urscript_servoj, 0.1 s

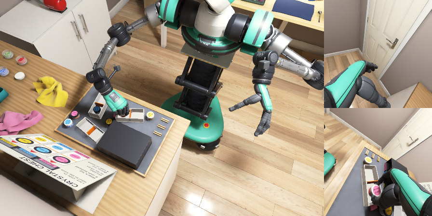R joints 63 48 -46 81 94 -80 -55, 554 -226 63, 1 -1 -100, 22 98 -1, 18, tips 15 24 124, 15 69 126, 6 45 63, -10 43 56, -22 42 52. L joints 70 74 -36 133 53 -97 134, 499 280 294, 66 -37 -65, -36 -92 17, 96, tips 15 12 123, 21 -106 124, 4 -106 125, -13 -107 122, -28 -104 102. Torso joints 238. Base. Camera 960 190 976, -47 -24 -85, -45 89 0
servoj([1.1001, 0.8360, -0.8022, 1.4136, 1.6473, -1.4026, -0.9644]) # right
rq_move(207) # right
set_thumb([0.015, 0.024, 0.124]) # right
set_index([0.015, 0.069, 0.126]) # right
set_middle([0.006, 0.045, 0.063]) # right
set_ring([-0.010, 0.043, 0.056]) # right
set_little([-0.022, 0.042, 0.052]) # right
servoj([1.2282, 1.2839, -0.6320, 2.3214, 0.9320, -1.6843, 2.3369]) # left
rq_move(0) # left
set_thumb([0.015, 0.012, 0.123]) # left
set_index([0.021, -0.106, 0.124]) # left
set_middle([0.004, -0.106, 0.125]) # left
set_ring([-0.013, -0.107, 0.122]) # left
set_little([-0.028, -0.104, 0.102]) # left
set_torso([0.238])
set_base([0.000, 0.000, 0.0000])

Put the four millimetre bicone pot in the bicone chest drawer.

servoj([1.0965, 0.8453, -0.8286, 1.4152, 1.6573, -1.3742, -0.9752]) # right
rq_move(247) # right
set_thumb([0.016, 0.032, 0.123]) # right
set_index([0.016, 0.061, 0.124]) # right
set_ring([-0.010, 0.042, 0.057]) # right
set_little([-0.021, 0.041, 0.052]) # right
servoj([1.2326, 1.2826, -0.6296, 2.3211, 0.9347, -1.6882, 2.3354]) # left
set_torso([0.237])
